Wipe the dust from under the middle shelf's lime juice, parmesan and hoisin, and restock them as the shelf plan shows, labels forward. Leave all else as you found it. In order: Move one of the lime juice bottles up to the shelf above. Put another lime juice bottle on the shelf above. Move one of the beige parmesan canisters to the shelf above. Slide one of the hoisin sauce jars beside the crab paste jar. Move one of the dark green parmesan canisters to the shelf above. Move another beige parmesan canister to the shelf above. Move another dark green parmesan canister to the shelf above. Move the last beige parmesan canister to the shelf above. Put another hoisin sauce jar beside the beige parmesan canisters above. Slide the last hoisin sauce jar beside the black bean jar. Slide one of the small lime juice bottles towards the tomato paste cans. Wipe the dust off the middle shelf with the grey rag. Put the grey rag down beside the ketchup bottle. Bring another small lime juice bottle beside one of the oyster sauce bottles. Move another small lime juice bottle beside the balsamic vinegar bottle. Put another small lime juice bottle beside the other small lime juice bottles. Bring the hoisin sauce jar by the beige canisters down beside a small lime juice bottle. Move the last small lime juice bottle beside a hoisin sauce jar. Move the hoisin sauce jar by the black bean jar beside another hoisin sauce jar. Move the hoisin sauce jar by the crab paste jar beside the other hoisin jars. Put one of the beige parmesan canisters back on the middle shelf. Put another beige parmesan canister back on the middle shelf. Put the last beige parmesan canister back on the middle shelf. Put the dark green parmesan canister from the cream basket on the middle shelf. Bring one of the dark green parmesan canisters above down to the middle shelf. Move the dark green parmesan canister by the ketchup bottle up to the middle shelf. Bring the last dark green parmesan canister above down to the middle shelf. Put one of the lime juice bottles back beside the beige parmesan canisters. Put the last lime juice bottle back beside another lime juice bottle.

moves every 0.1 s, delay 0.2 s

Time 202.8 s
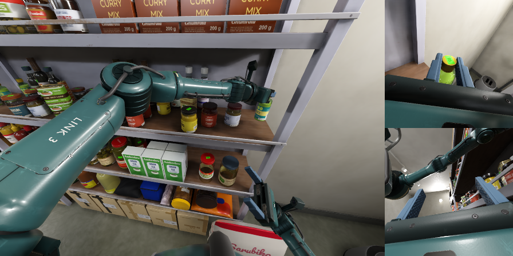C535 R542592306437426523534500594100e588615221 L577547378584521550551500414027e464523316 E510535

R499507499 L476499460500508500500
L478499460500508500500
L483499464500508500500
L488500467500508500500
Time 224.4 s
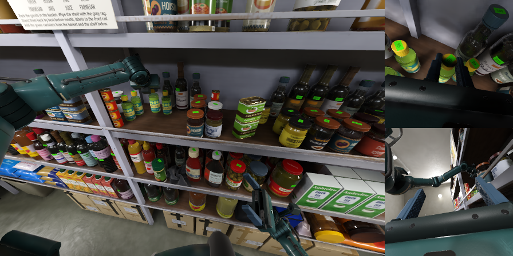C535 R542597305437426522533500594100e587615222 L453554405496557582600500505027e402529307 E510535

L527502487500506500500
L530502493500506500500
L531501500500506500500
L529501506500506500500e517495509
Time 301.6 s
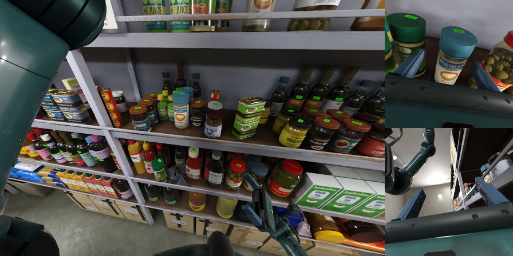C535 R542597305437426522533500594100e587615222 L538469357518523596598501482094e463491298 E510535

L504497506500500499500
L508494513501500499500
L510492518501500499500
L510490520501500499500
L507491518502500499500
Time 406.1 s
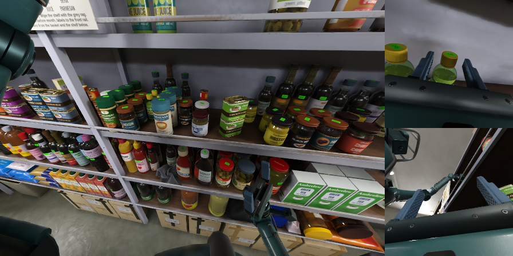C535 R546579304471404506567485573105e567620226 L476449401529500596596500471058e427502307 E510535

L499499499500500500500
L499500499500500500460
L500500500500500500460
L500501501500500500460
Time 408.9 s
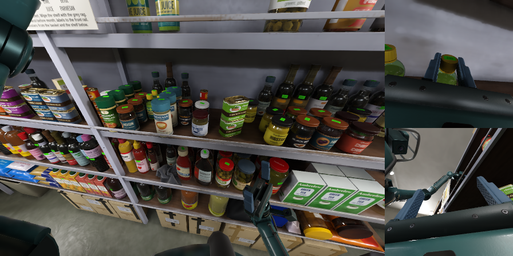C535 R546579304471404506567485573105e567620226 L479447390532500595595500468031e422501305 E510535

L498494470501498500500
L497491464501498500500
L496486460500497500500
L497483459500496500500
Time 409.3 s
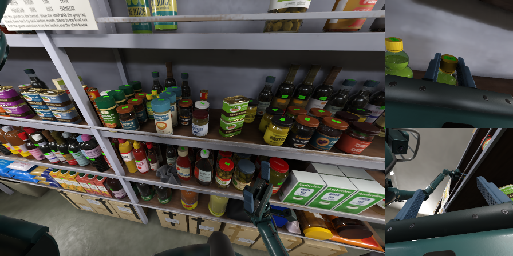C535 R546580304471404506567485573105e567620226 L478445379529500596596500471031e416500301 E510535

L498484464500497500500
L498488471500498500500
L497490472500497500500e497489488
L496490470501497500500e496489486
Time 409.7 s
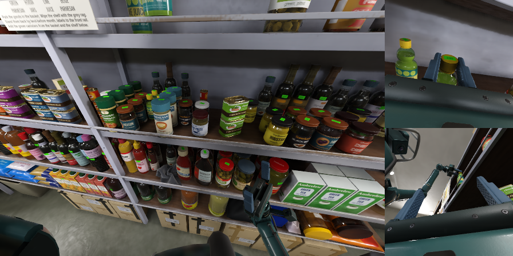C535 R546579304471404506567485573105e567620226 L477439362525500597597500475031e415495296 E510535

L496493465501497500500
L494498463500496500500
L493506469500497500500
L493514477500498500500
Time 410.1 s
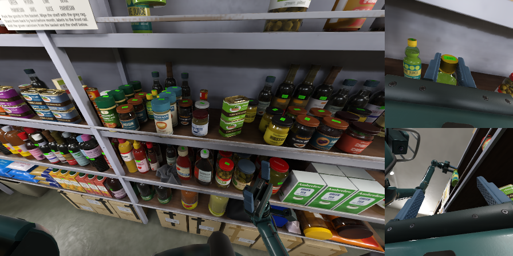C535 R546579304471404506567485573105e567620226 L475436348520500598598500480031e413490291 E510535

L491522484500498500500
L490528488500498500500
L488536493500498500500
L487542497500498500500
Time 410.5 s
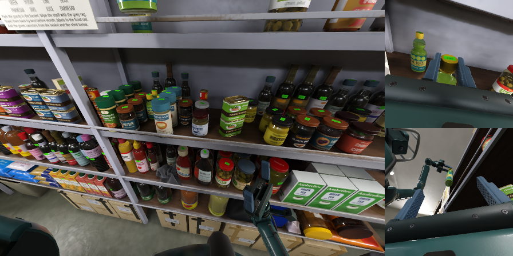C535 R546579304471404506567485573105e567620226 L471445337516500599599500484031e406494289 E510535

L486546501e473525497
L485548503500499500500
L485547505500499500500
L486543508500499500500
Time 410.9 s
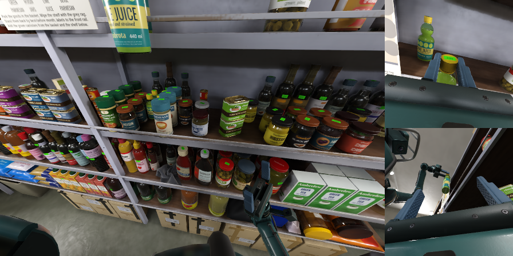C535 R546579304471404506567485573105e567620226 L466463337514499599599500486031e394506288 E510535

L487539509500499500500
L488536509500499500500
L489532509500499500500
L489530510500499500500
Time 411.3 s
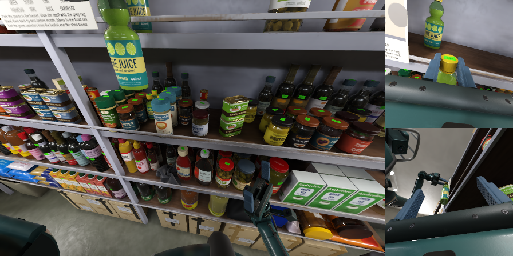C535 R546579304471404506567485573105e567620226 L460482340513499599599500487031e385518286 E510535

L489530513500499500500
L488531516500498500500
L487532521500498500500
L488531525500498500500
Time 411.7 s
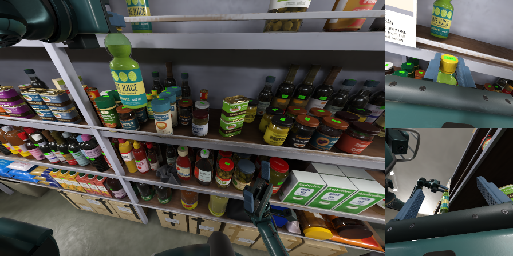C535 R546579304471404506567485573105e567620226 L454497346511499599599500489031e380527282 E510535

L490524526500498500500
L493515526e500504500
L496509524500499500500
L498505520501498500500
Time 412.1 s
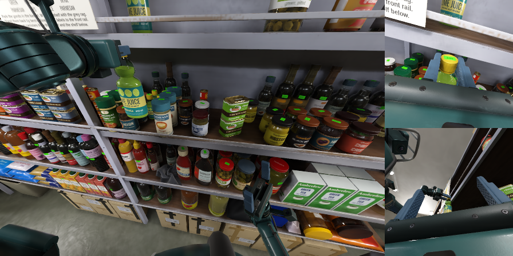C535 R546579304471404506567485573105e567620226 L450509357508500600600500492031e378533281 E510535

L500503512
L500500504500500500500
L500498499
hold
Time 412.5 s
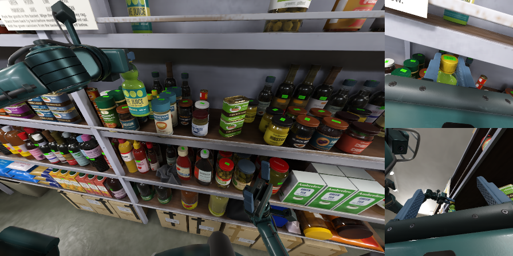C535 R546579304471404506567485573105e567620226 L449512365506500600600500494031e379533282 E510535

hold
hold
L501500507501499500500
L501502514
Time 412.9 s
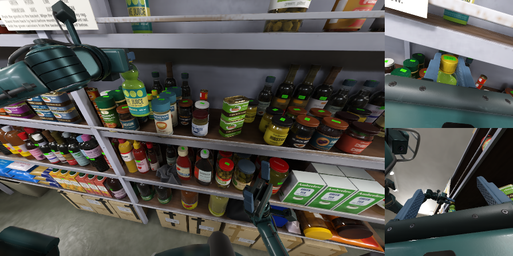C535 R546579304471404506567485573105e567620226 L449512364506500600600500494031e379533282 E510535

L502505519500499500500
L503506519500498500500
L504509518
L505513518501499500500
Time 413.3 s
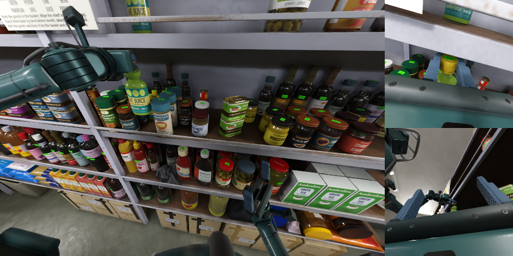C535 R546579304471404506567485573105e567620226 L449514371505500600600500495031e381533287 E510535

L505521517501498500500
L505527516
L503528513500498500500
L502528510
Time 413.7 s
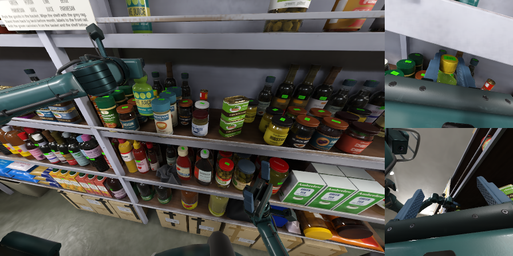C535 R546579304471404506567485573105e567620226 L452523380502499600600500498031e385536292 E510535

L502525509500499500500e504504505
L501522508500499500500
L501516504
L500512501
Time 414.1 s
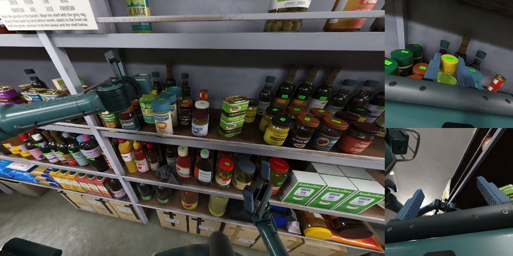C535 R546579304471404506567485573105e567620226 L452534384500499600600500500031e386538294 E510535

L500504499
L500501499500500500524
hold
hold
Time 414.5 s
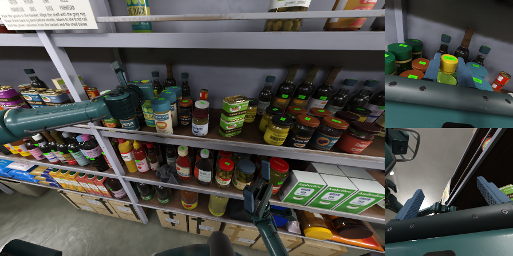C535 R546579304471404506567485573105e567620226 L452538385500499600600500500032e386540295 E510535

hold
hold
L500501500
hold
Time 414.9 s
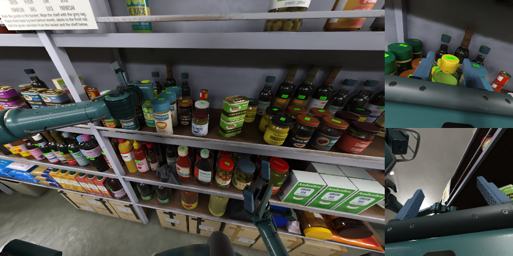C535 R546579304471404506567485573105e567620226 L452538385500499600600500500055e386540295 E510535

hold
hold
L499494492
L498486483
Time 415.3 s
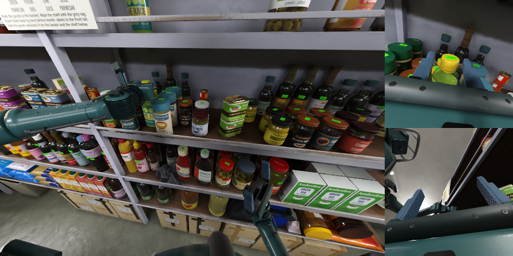C535 R546579304471404506567485573105e567620226 L452538385500499600600500500055e386540295 E510535

L498477473
L498471466
L498467463
L497465462
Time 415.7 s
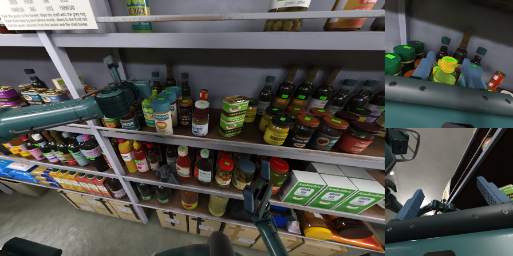C535 R546579304471404506567485573105e567620226 L452531376500499600600500500055e383537290 E510535

L497464462501500500500
L497463463
L498462467
L499462472
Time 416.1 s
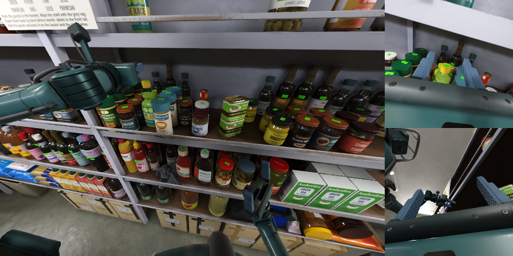C535 R546579304471404506567485573105e567620226 L450515359500499600600500500055e380532285 E510535

L500463478e503481498
L500464485
L501466492
L502468498500499500500
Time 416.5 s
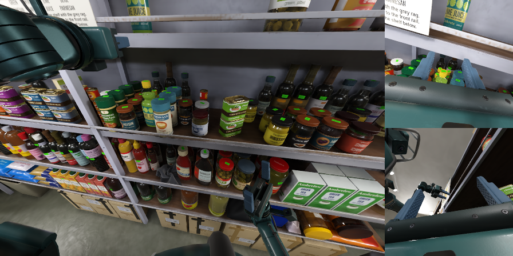C535 R546579304471404506567485573105e567620226 L450499347500499600600500500055e381525284 E510535

L503469505
L504469512500498500500
L505467520
L506467527501498500500
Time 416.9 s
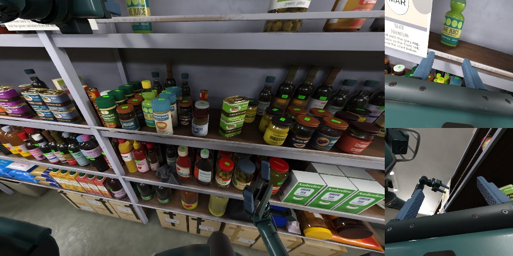C535 R546579304471404506567485573105e567620226 L451484348499499600600500501055e386518288 E510535

L506468532501498500500
L507471535500498500500
L506472538501498500500
L505472541501498500500e525484512
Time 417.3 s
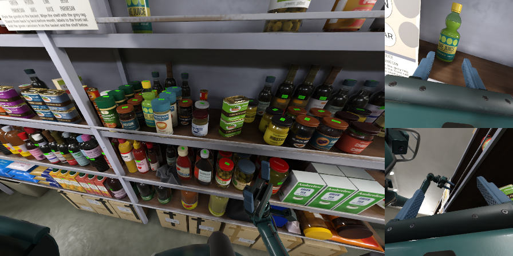C535 R546579304471404506567485573105e567620226 L454469362495500600600500505055e396511295 E510535

L503474541501498500500
L501476539501498500500
L499480539
L497482537
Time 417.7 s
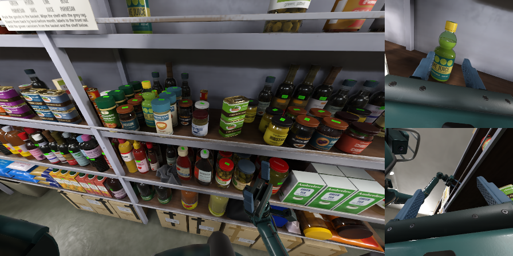C535 R546580304471404506567485573105e567620226 L455458378492499600600500508055e408505300 E510535

L495485533
L495489527
L497494515
L499499505
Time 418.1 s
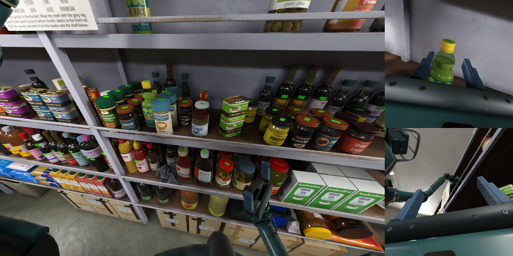C535 R546580304471404506567485573105e567620226 L454451393491499600600500509055e417502303 E510535

hold
hold
hold
L500500500
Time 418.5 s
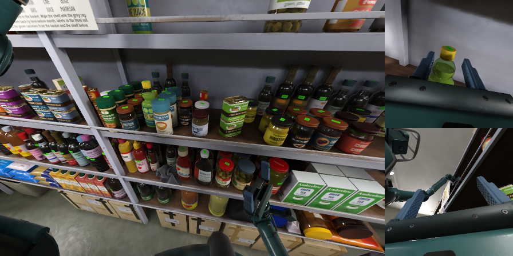C535 R546580304471404506567485573105e567620226 L453450396492499600600500508055e418502304 E510535

L499498505
L497496513499501500500
L497496518
L498498520
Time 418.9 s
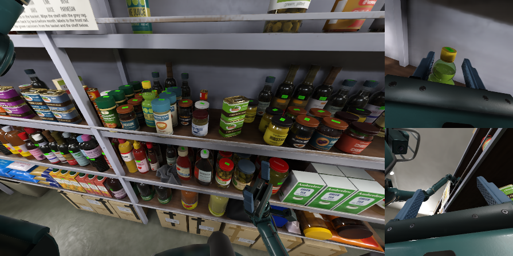C535 R546580304471404506567485573105e567620226 L452449399492500600600500508055e420501304 E510535

L498500515
L499500506500500500500
hold
hold
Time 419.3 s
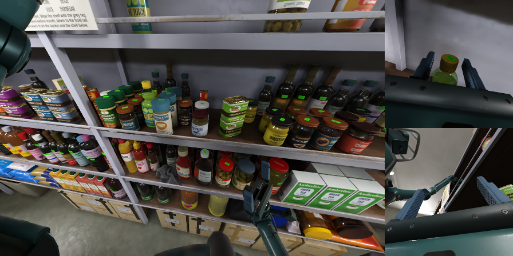C535 R546580304471404506567485573105e567620226 L452449405493500600600500507055e425501305 E510535

L500500500500500500460
L500500500500500500460
L500500500500500500460
L500500500500500500460
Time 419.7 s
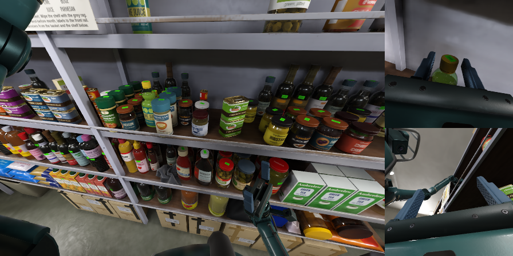C535 R546580304471404506567485573105e567620226 L452449405493500600600500507044e425501305 E510535

L500500500500500500465
hold
L499499500
L499495500
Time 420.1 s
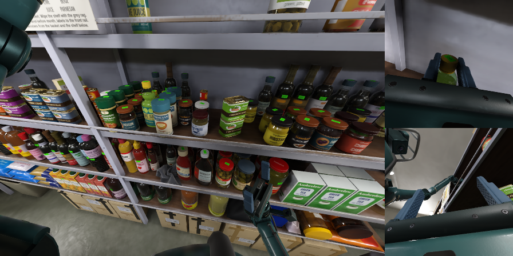C535 R546580304471404506567485573105e567620226 L452449405493500600600500507032e425501305 E510535

L500491500
L501490498
hold
hold
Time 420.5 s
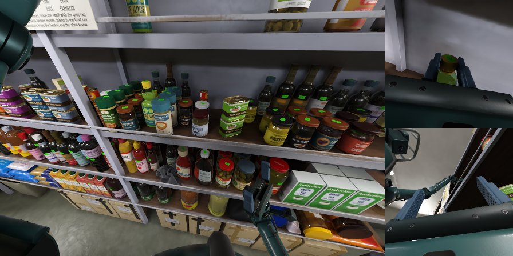C535 R546580304471404506567485573105e567620226 L452447405493501600600500507032e427499305 E510535

hold
L501499493
L502499485
L502499480
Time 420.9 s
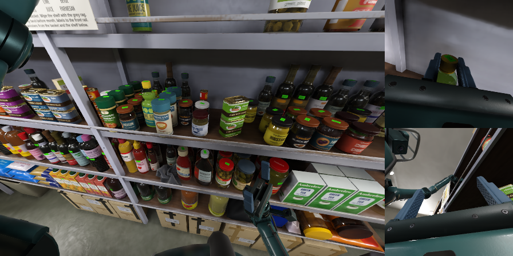C535 R546580304471404506567485573105e567620226 L452447403493501600600500507032e426499305 E510535

L502499479500499500500
L503499479
L504499478e488498493
L503497474501499500500e487497491
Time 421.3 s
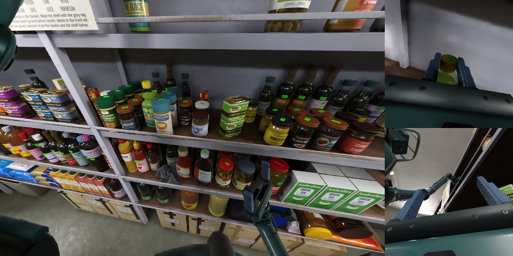C535 R546580304471404506567485573105e567620226 L453447395492501600600500508032e420500303 E510535

L503495470
L503492466500499500500
L503489463
L501484461500499500500
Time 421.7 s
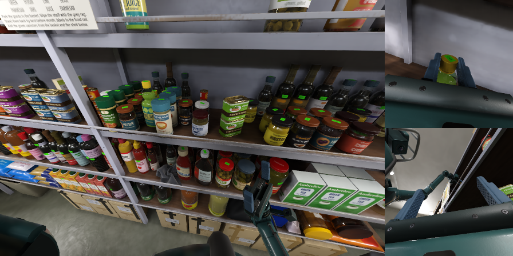C535 R546579304471404506567485573105e567620226 L454445382490500600600500510032e415498299 E510535

L499482461
L497484465
L495487470
L493491471
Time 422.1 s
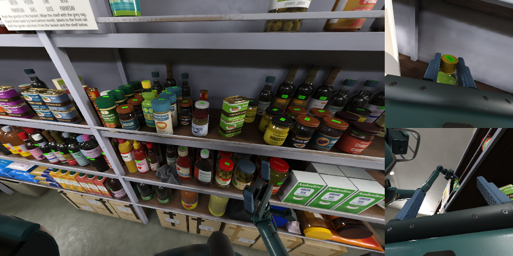C535 R546579304471404506567485573105e567620226 L454438365490501599599500510032e413494294 E510535

L492494468
L490499467
L489504470e482502488
L490510476
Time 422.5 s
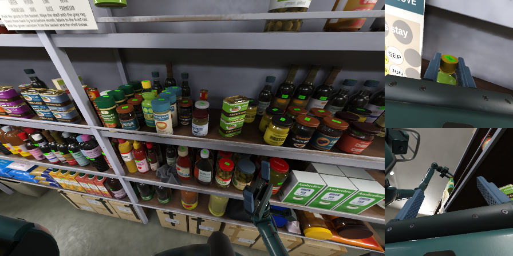C535 R546579304471404506567485573105e567620226 L451436351490501599599500510032e408493290 E510535

L491516481500501500500
L492525485
L493533489
L494541493
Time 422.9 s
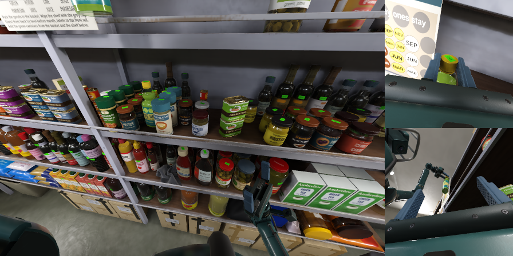C535 R546580304471404506567485573105e567620226 L446444342491500600600500509032e399498287 E510535

L495548497
L497550501
L499549504500501500500
L501547506
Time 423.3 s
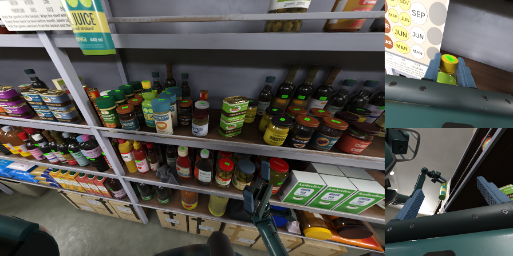C535 R546579304471404506567485573105e567620226 L444465341491500600600500509032e390509286 E510535

L502543506e487520495
L503537506e490515495
L503532507
L503530509
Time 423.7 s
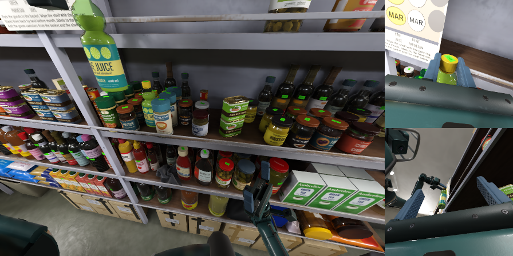C535 R546579304471404506567485573105e567620226 L445484343492500600600500508032e384519284 E510535

L503531511
L503530512
L503530514
L503532518
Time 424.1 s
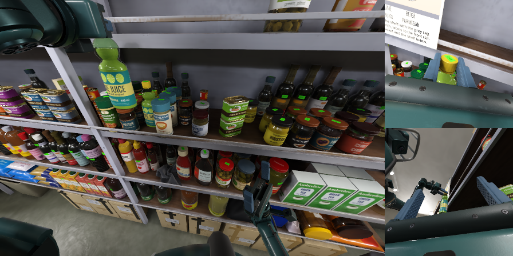C535 R546579304471404506567485573105e567620226 L446498348492500600600500508032e382525284 E510535

L503534521
L502536522
L502536522
L502534520e503510505
